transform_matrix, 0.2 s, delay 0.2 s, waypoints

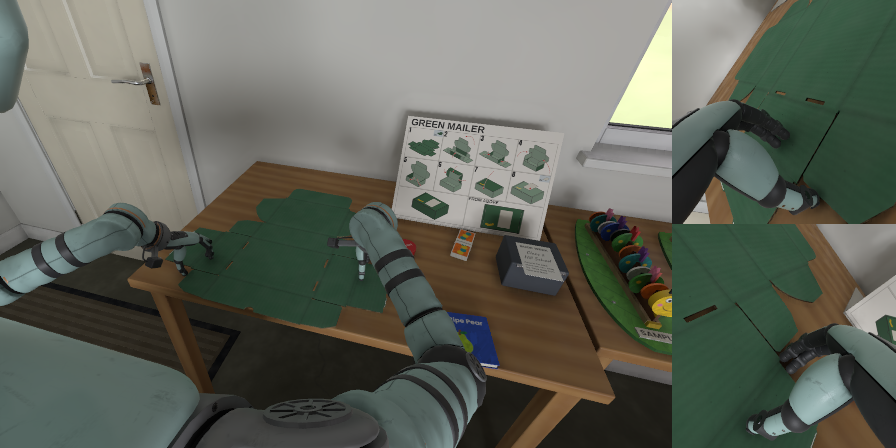R 633 -193 775, -8 -1 -100, 99 10 -8, 59, tips 13 4 105, 18 78 105, 4 72 105. L 528 193 775, 9 -3 -100, -92 37 -9, 56, tips 12 -6 105, 18 -74 106, 4 -75 105. Base. Camera 42 -263 1323, 79 19 -58, 26 -97 3
right matrix: -0.101 0.991 -0.083 0.633 0.995 0.101 -0.008 -0.193 0.000 -0.084 -0.996 0.775; gripper: 0.059; thumb: 0.013 0.004 0.105; index: 0.018 0.078 0.105; middle: 0.004 0.072 0.105
left matrix: -0.376 -0.923 0.085 0.528 -0.927 0.375 -0.035 0.193 0.000 -0.092 -0.996 0.775; gripper: 0.056; thumb: 0.012 -0.006 0.105; index: 0.018 -0.074 0.106; middle: 0.004 -0.075 0.105
base: 0.000 0.000 0.000

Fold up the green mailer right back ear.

right matrix: -0.103 0.990 -0.101 0.629 0.995 0.102 -0.011 -0.193 -0.001 -0.101 -0.995 0.771; gripper: 0.057; index: 0.019 0.074 0.106; middle: 0.003 0.073 0.106
left matrix: -0.376 -0.922 0.090 0.522 -0.927 0.374 -0.038 0.192 0.002 -0.098 -0.995 0.772; gripper: 0.059; thumb: 0.013 -0.003 0.105; index: 0.018 -0.075 0.106; middle: 0.004 -0.075 0.106
base: 0.000 0.001 0.000
